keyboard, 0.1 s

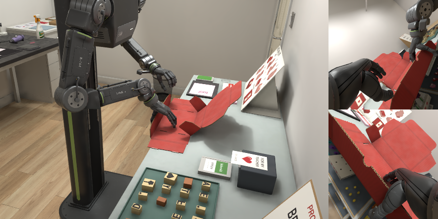R 24 616 1122, 2 100 0, 100 -2 2, 81, tips 13 -6 103, 18 89 104, 3 90 105, -11 90 102, -23 87 86. L 44 529 1340, 42 78 -47, -51 63 59, 40, tips 13 -13 104, 18 -65 105, 4 -65 105, -11 -66 102, -23 -67 92. Base. Camera 1430, 2 44 90, 100 -5 0

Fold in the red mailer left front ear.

R> x1 L> d9 f12 s1 e1
